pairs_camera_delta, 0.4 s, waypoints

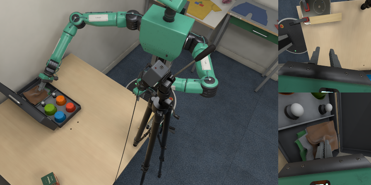R -732 -24 1588, -50 86 14, -29 -2 -96, 3. L 6 35 1447, -10 57 82, -76 48 -43, 30. Base. Camera 1418, 11 -58 -81

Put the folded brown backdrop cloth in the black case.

R: position x=-4 y=+0 z=+9 rotation rx=-1.0 ry=-0.8 rz=+0.4 grip=-3 | L: position x=+0 y=+0 z=+0 | base forward=+0 left=+0 turn_left=+0.0
